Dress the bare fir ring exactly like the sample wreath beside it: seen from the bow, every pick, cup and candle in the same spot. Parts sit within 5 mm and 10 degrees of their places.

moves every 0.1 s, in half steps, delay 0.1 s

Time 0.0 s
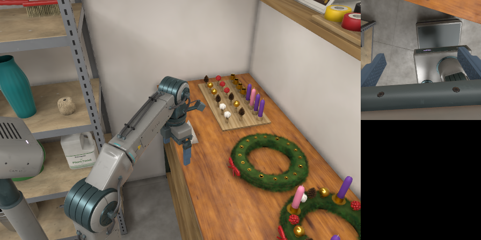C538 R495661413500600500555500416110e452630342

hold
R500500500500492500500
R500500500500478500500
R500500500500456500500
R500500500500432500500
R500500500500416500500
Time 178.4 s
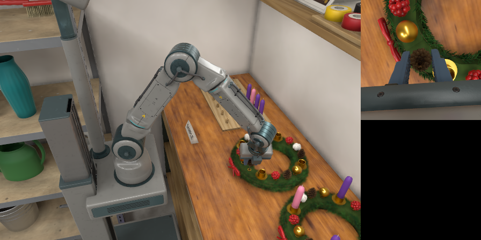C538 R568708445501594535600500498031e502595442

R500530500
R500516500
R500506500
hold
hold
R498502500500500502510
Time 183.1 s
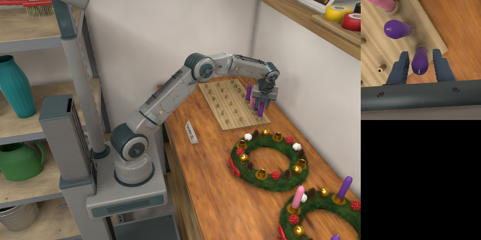C538 R599705537507597525596500473036e518624488

hold
hold
R500500500
R500496500
R500484500
R500468500e490490502
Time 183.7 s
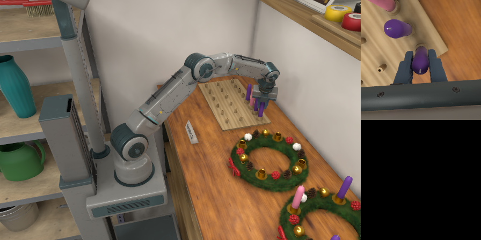C538 R599705537507597525596500473022e518624488

R500448494e488484498
R502436484
R507436456500502500500
R512446426500504500500
R516462402500506500500
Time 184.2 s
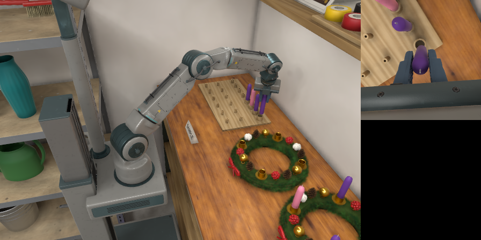C538 R600692533507597525596500472022e516619485

R518474390500506500500
R519486384500508500500
R519492384500508500500
R517496384500508500500e503486458
R517498384500508500500
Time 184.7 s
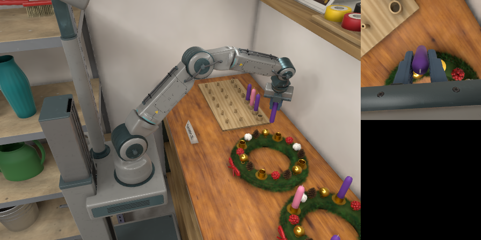C538 R605686505509597525594500466022e515611472

R517500384500508500500
R519500382500508500500
R519502382498508500500
R519500384498508500500
R517500388500506500500
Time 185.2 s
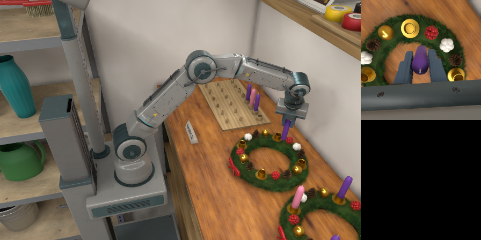C538 R610686474511597524591500460022e518609460

R516500396500504500500
R512500422
R509500452
R504500478
hold
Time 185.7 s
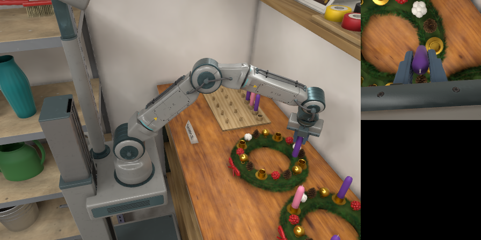C538 R614686451511597523590500457022e522612450

hold
hold
R510502498
R522506494e520522502
R532512491
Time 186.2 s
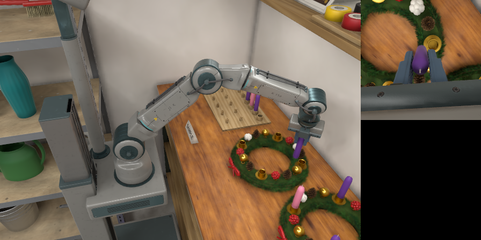C538 R614686450512597523590500457022e522612449

R534518491
R524520493
R512522496
R502524500
R500526500
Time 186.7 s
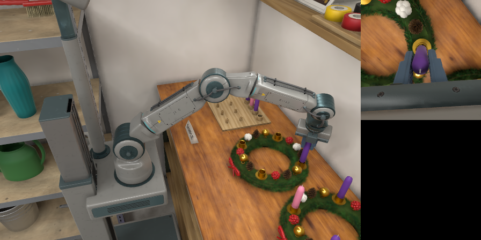C538 R621691449511597523590500457022e528620448

R500526500
R498524500
R498516500
hold
hold
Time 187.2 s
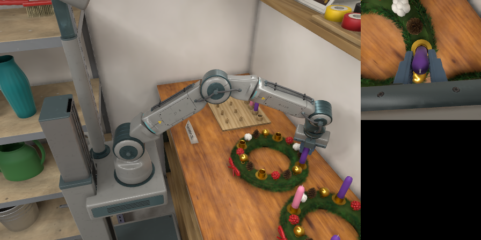C538 R621696449512597523590500457022e529621448

R500502500500500500510
hold
hold
hold
R500492500
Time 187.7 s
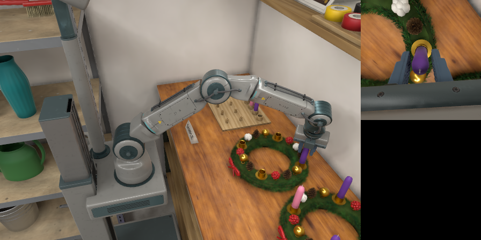C538 R621697449512597523590500457032e529621448

R498478496
R494454492
R488426492
R484416506
R481428530
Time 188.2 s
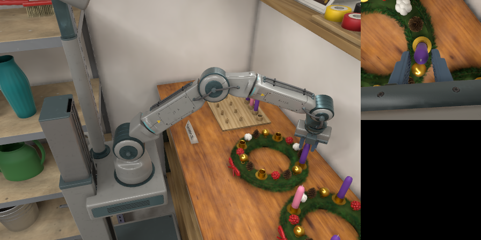C538 R619688448512597523590499457032e527618447

R479456560500500502505
R476484587
R476504603e475480555
R474512611e475484557
R476516611e477490553
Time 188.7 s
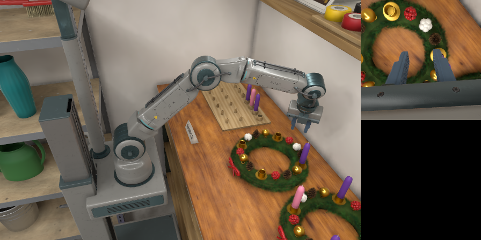C538 R614678464511597523590500456037e520611455

R476516609e479494548
R476516609
R476516611
R476516611
R476516609
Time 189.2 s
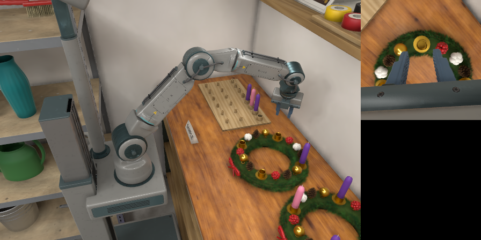C538 R607682493511597523590500457037e515609468

R476516609
R476516611
R476516611
R476516611e489524556
R476514607
